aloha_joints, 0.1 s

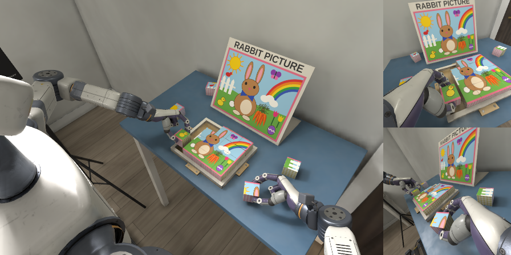R joints 70 70 -96 93 159 -47 -32, 473 -228 900, -42 73 -53, 87 50 0, 40, tips 15 19 124, 23 74 125, 6 74 125, -10 42 56, -22 42 51. L joints 67 60 -84 129 39 -51 93, 477 104 916, 0 -50 -86, -100 0 0, 40, tips 15 -19 124, 24 -74 125, 7 -74 125, -10 -43 56, -22 -41 51. Torso joints 675. Base. Camera 127 -376 1588, 44 52 -73, 69 -72 -10
[1.164, 1.039, -1.464, 2.259, 0.681, -0.895, 1.617, 0.41, 0.015, -0.019, 0.124, 0.024, -0.074, 0.125, 0.007, -0.074, 0.125, -0.010, -0.043, 0.056, -0.022, -0.041, 0.051, 1.221, 1.216, -1.678, 1.621, 2.769, -0.828, -0.557, 0.41, 0.015, 0.019, 0.124, 0.023, 0.074, 0.125, 0.006, 0.074, 0.125, -0.010, 0.042, 0.056, -0.022, 0.042, 0.051, 0.675, 0.000, 0.000, 0.000]

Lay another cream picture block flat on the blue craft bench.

[1.149, 1.014, -1.462, 2.284, 0.634, -0.937, 1.654, 0.26, 0.016, -0.039, 0.120, 0.023, -0.064, 0.123, 0.006, -0.063, 0.122, -0.010, -0.043, 0.056, -0.021, -0.041, 0.051, 1.197, 1.209, -1.675, 1.601, 2.784, -0.838, -0.577, 0.26, 0.016, 0.039, 0.119, 0.023, 0.064, 0.123, 0.006, 0.064, 0.122, -0.011, 0.043, 0.056, -0.022, 0.042, 0.051, 0.675, 0.000, 0.000, 0.000]
